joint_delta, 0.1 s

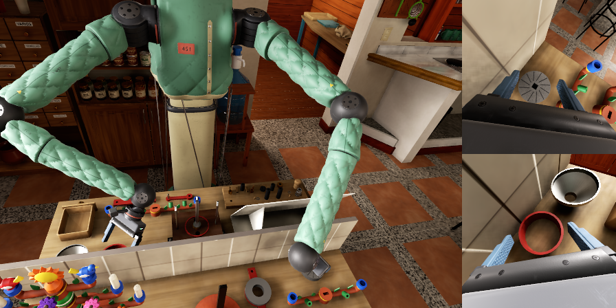R joints 61 51 -106 111 -164 87 127, 675 -346 72, 50 -50 -71, -71 -70 0, 110. L joints 79 27 -121 66 78 -92 -21, 842 359 89, -27 62 -74, 92 40 0, 77. Torso joints 888. Base. Camera 1236 -127 975, -73 21 -65, 21 97 9

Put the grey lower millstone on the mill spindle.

R500500500500499500500500 L483492502480493512501513 B500500500
